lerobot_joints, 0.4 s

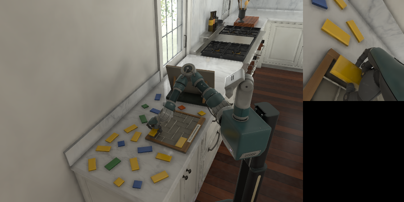R joints -35 116 12 125 -126 70 -77, 436 -382 38, -11 -12 -99, 73 -69 0, 25, tips 17 19 107, 16 75 108, 6 45 63, -10 43 56, -22 41 51. Torso joints 714. Base. Camera 626 833 1110, -12 -82 -55, -98 19 -6
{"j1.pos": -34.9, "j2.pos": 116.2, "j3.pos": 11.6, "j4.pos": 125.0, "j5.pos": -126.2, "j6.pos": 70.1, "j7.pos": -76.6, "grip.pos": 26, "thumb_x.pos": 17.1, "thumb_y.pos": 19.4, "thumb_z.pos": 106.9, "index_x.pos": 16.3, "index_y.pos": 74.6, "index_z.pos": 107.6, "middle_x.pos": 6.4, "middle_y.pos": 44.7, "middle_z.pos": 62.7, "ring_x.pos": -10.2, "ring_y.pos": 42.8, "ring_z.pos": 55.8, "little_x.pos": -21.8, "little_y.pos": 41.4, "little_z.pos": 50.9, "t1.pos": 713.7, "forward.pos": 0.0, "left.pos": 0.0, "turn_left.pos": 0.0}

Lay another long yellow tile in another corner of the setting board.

{"j1.pos": -35.8, "j2.pos": 114.4, "j3.pos": 9.9, "j4.pos": 125.4, "j5.pos": -131.1, "j6.pos": 67.1, "j7.pos": -77.8, "grip.pos": 11, "thumb_x.pos": 17.2, "thumb_y.pos": 33.9, "thumb_z.pos": 102.6, "index_x.pos": 18.5, "index_y.pos": 60.7, "index_z.pos": 102.3, "middle_x.pos": 6.4, "middle_y.pos": 44.8, "middle_z.pos": 62.7, "ring_x.pos": -10.6, "ring_y.pos": 42.2, "ring_z.pos": 56.3, "little_x.pos": -21.0, "little_y.pos": 40.5, "little_z.pos": 51.6, "t1.pos": 713.8, "forward.pos": -0.1, "left.pos": -0.1, "turn_left.pos": 0.0}
